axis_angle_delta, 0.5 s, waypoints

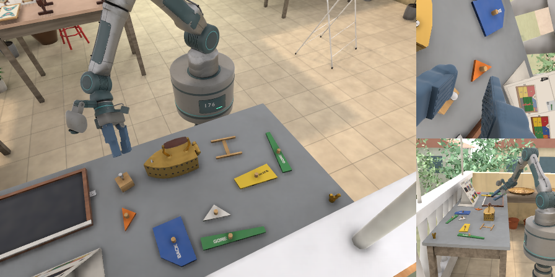R 495 -453 165, 78 3 -62, 52 -58 62, 32. Base. Camera 1075 -297 793, -64 18 -75, 32 95 -4

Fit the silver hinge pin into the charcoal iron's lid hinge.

position: 0.3 -3.1 -2.9; rotation: 0.81 -0.18 -0.55 44.7
